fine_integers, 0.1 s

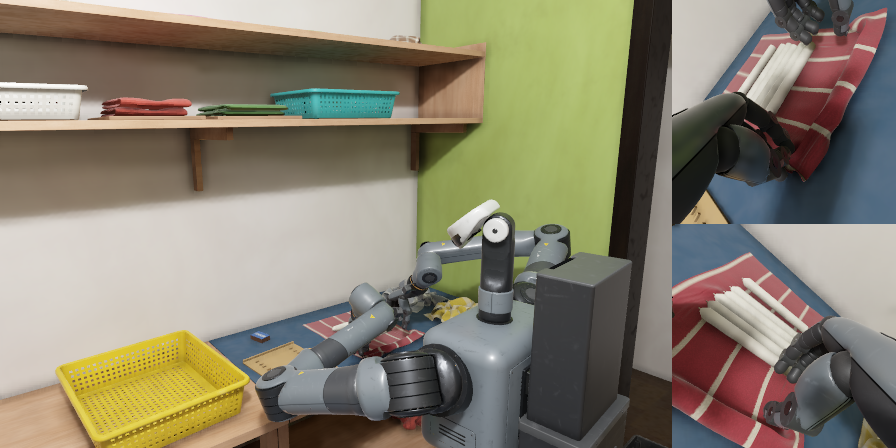R 511 -268 57, 0 -1 -100, 100 -9 0, 32, tips 17 23 123, 26 71 124, 6 71 125, -15 71 121. L 498 -101 24, 0 1 -100, -81 59 1, 0, tips 19 -58 117, 25 -65 123, 6 -42 122, -13 -53 121. Base. Camera -389 834 663, 72 -67 -20, -69 -73 -2
51098,-26812,5680,23184,21102,-26,3180,1709,2277,12337,2574,7120,12450,560,7095,12471,-1476,7131,12103,49819,-10111,2419,-14188,27985,134,0,1891,-5810,11682,2514,-6450,12333,560,-4212,12167,-1313,-5327,12079,0,0,0

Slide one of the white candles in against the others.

52966,-24640,5662,23277,21002,-27,3176,1700,2290,12336,2556,7128,12447,560,7102,12468,-1486,7137,12100,49794,-10106,2453,-14185,27991,125,0,2103,-7015,10959,2423,-5364,11981,560,-3811,11879,-1296,-5336,12078,-3,1,-1
